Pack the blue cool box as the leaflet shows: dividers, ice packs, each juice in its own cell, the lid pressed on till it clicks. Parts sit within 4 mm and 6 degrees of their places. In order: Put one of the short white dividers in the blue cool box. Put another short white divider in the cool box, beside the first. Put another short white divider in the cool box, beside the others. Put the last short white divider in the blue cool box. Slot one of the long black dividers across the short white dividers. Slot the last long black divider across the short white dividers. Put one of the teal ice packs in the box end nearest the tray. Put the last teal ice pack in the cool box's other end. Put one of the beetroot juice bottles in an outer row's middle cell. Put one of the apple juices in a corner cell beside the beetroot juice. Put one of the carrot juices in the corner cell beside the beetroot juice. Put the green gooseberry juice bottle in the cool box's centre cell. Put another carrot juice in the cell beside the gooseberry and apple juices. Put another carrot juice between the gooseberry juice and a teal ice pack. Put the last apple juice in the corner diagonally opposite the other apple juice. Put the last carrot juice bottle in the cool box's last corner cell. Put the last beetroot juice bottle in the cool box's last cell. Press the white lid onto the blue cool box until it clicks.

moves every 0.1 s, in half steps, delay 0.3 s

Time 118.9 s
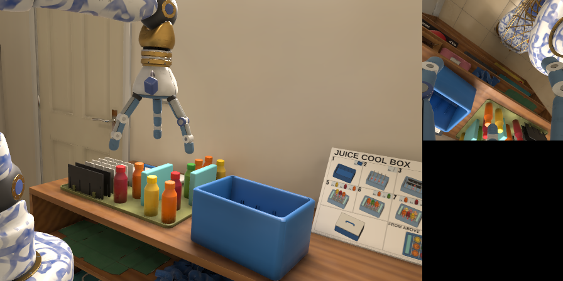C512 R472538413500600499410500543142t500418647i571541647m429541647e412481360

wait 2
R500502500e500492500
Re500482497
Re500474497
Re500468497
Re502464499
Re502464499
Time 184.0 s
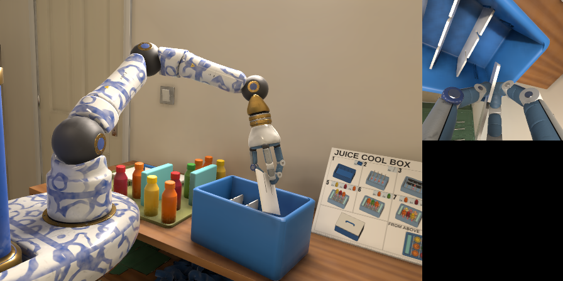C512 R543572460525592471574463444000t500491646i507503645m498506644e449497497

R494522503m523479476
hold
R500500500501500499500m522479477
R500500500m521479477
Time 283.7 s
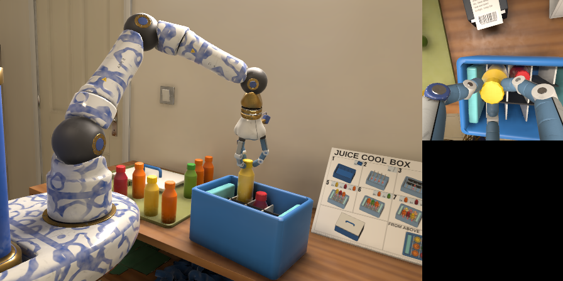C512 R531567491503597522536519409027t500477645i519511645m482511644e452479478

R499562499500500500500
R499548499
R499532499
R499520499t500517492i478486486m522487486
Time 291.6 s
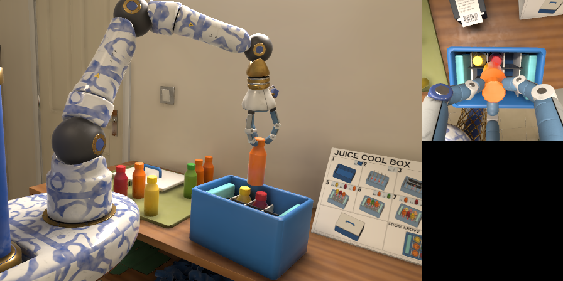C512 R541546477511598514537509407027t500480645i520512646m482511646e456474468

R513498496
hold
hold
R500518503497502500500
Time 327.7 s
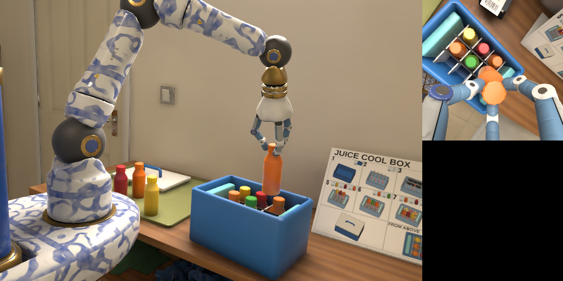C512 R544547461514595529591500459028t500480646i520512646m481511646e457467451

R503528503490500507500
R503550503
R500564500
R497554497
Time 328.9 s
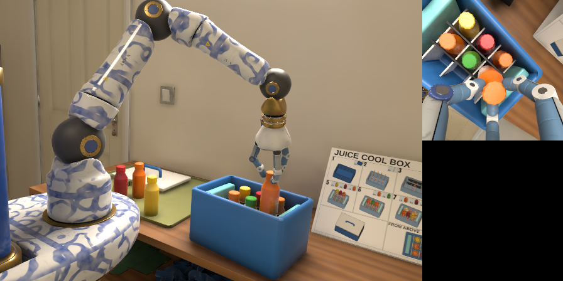C512 R544567461510596525591501459028t500480646i520512646m481511646e464472457

R500548500
R500564500
R499570499
R499560499
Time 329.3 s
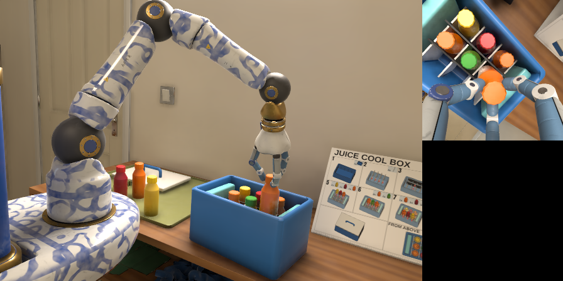C512 R544572462510596525591501459028t500480646i520512646m481511646e466474458

R499546499e524520513
R499532499500500500500
R500522500t500519490i476484485m526487484
R500510500t500507497i491494496m510495496
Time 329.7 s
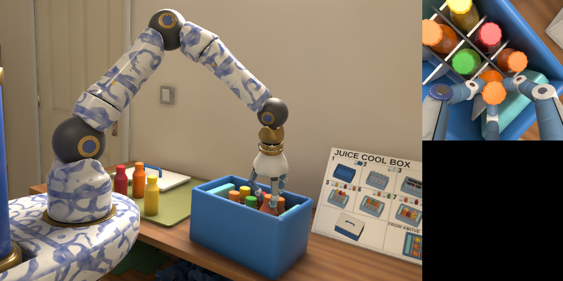C512 R544586461510596525591501459028t500480646i520512646m481511646e472479461

Rt500499500i500500501m499500500
Rt500499500i501501500m499501500
Rt500499500m499501500
Rt500498499i501501499m499501499
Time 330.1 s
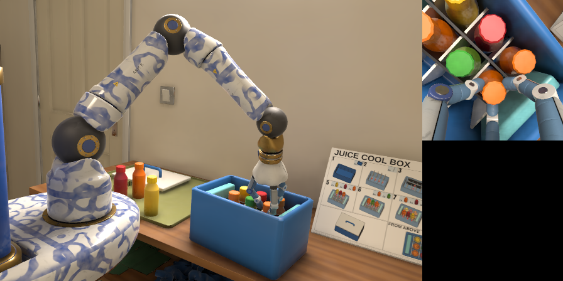C512 R544589461510596525591501459030t500478646i521512646m480511646e474480462

hold
Rt500499500i501501500m499501500
Ri501500500
Ri499499500
hold
Rt500498500i499500500
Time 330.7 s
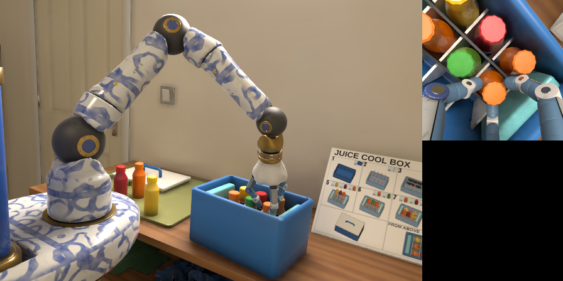C512 R544589461510596525591501459037t500474646i523513646m477513646e474480462

Ri501500500m499500500
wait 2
R500478500i500500501
R497456500t500499501i500500501
R483444509499498501500
R466444520496496501500t500496500i503502500m497502500
R442462536493494501500t500496500i504502500
R420482547492494503500m497502500
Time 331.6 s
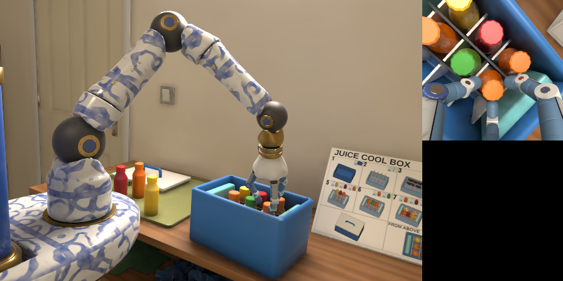C512 R543583462510596525591501459038t500473646i524513647m476513646e469476460

R411492553490494504500
R411494553490492504500
R411492553490492504500
R410492551490494504500
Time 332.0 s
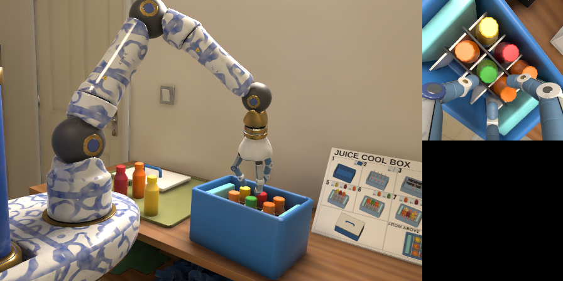C512 R529575470508598520593500463046t500469647i527515647m473515646e453469459

R410492551492494506500
R411492553492492506500e453490487
R411492553492492506500
R410494554492492506500
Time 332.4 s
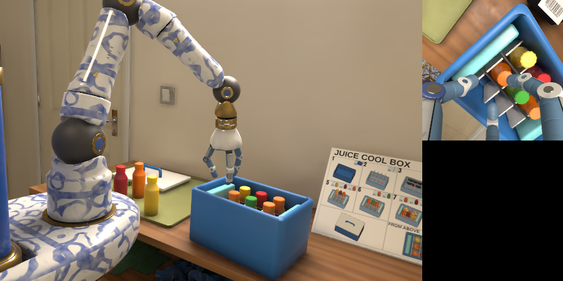C512 R509574481505599513595499468047t500469647i527515647m473516646e440464455

R411492553492492506500
R413492551492492506500
R411492550492492506500
R410492551492494506500
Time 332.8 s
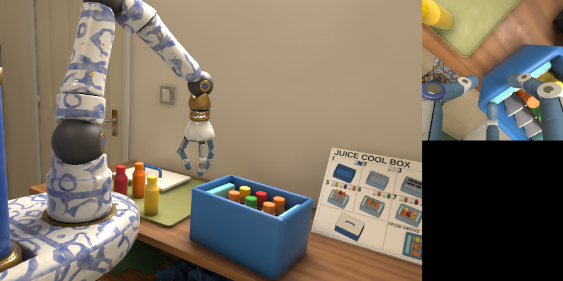C512 R489572493502600507597500474047t500469647i527515647m473516646e432462452

R411492553492494506500
R415494548492492506500
R431496538494494506500
R449496528496496504500
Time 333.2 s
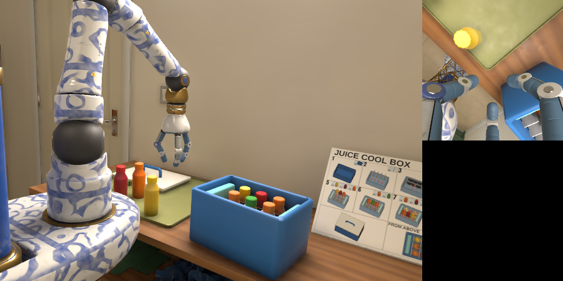C512 R469571505499600500598501479047t500469647i527515647m473516646e427462453

R473498516
hold
R501498499500500503500
R501498499
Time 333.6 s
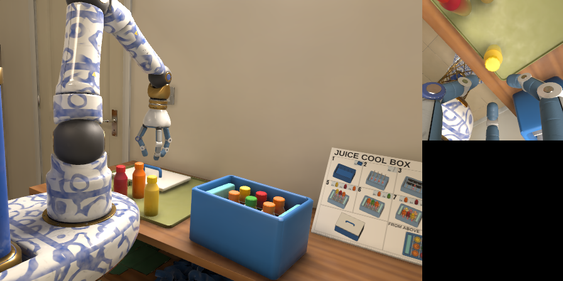C512 R455570512497600495598502483047t500469647i527515647m473516646e423464456

hold
R500504500
R501520501
R500540503e486512531
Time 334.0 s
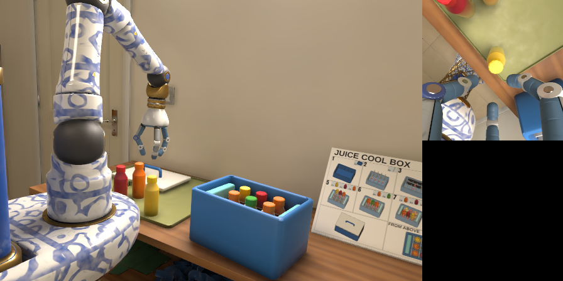C512 R455569512495600495598504483047t500469647i527515647m473516646e423464456

R500554503
R500556503
R500550500
R500542500t500502500i498499500m502499500
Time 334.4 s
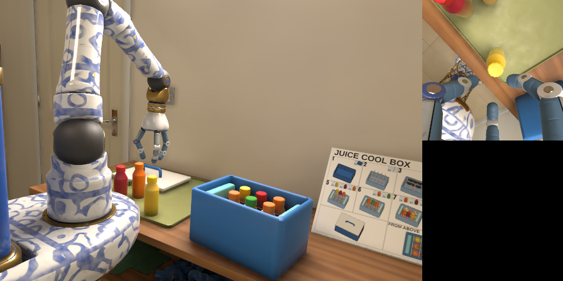C512 R455576513495600494598504483047t500469647i527515647m473516646e421466462

R501536499t500504499i494497498m505497498
R501530499t500502500i498499500m502499500
R500518500t500504499i494497498m505497499
Rt500499501i501501501m499501501
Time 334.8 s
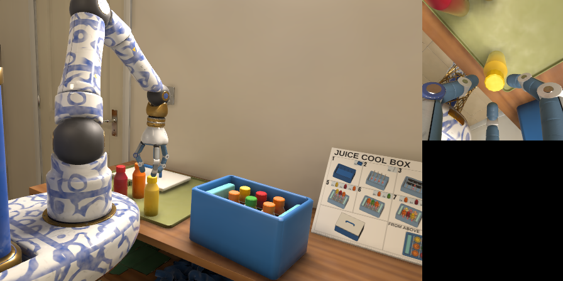C512 R455587513495600494598504483044t500470646i526515647m474515646e421470470

hold
Rt500501501i499500501m501500501
Rt500505500i496498500m504498500
Rt500506500
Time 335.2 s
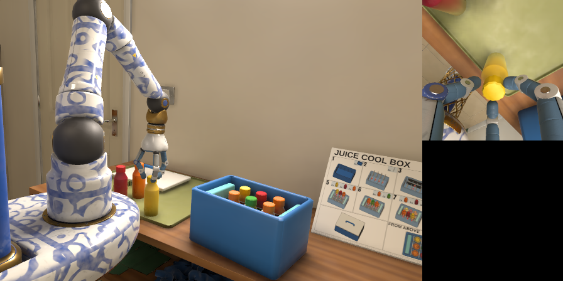C512 R455590513495600494598504483040t500472647i524514646m476514646e421471471

Rt500506500i496497500m504497500
Rt500506500i500499500m504498500
Rt500502499i499499499m500499500
Rt500511495i486491493m512493494
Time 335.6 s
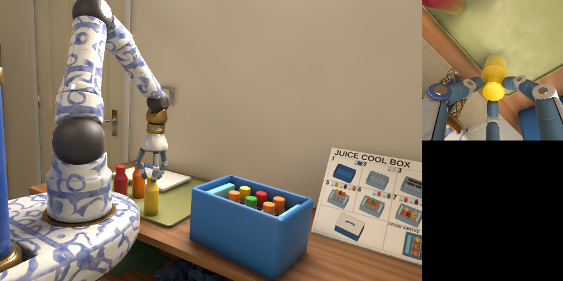C512 R455590513495600495598504483032t500477647i521513647m479512646e421471471

Rt500519490i475485486m522487487
Rt500520490i475485486m524486486
hold
hold
R501476499
